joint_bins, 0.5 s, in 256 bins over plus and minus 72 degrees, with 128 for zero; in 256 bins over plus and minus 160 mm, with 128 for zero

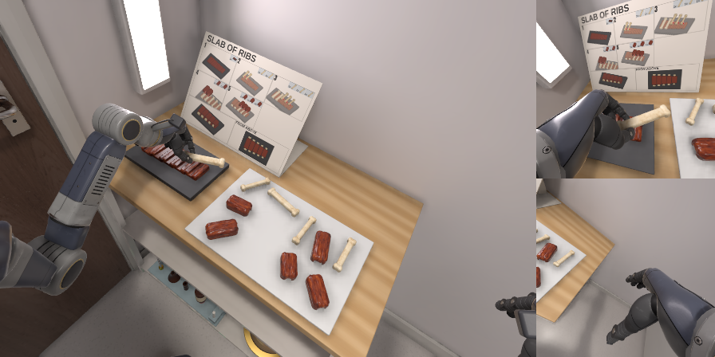R joints 76 71 -48 105 68 -98 12, 445 -390 262, 0 0 -100, 100 0 0, 96, tips 15 -12 123, 21 106 124, 4 106 125, -13 107 122, -28 104 102. L joints 45 26 -30 104 19 -82 30, 537 304 101, 22 -32 -92, -87 -49 -3, 6, tips 15 -32 124, 15 -61 125, 7 -45 63, -10 -43 56, -22 -41 51. Torso joints 529. Base. Camera 155 -128 669, 59 29 -75, 56 -82 12

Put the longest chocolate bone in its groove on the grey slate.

128 128 128 128 128 128 128 255 128 128 128 128 128 128 128 128 128 128 128 128 128 128 128 126 126 132 128 101 126 155 0 128 128 128 128 128 128 128 128 128 128 128 128 128 128 128 128 128 128 128
